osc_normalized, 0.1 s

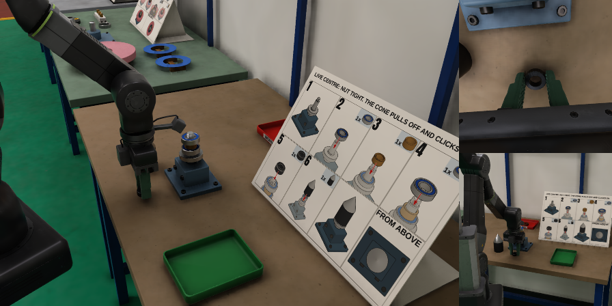R 329 -195 24, 0 0 -100, -39 -92 0, 29. Base. Camera -135 -875 595, 63 58 -51, 68 -74 0

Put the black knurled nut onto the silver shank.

[0.006, -0.002, 0.100, 0.000, 0.000, 0.042, 1.00, 0.000, 0.000, 0.000]
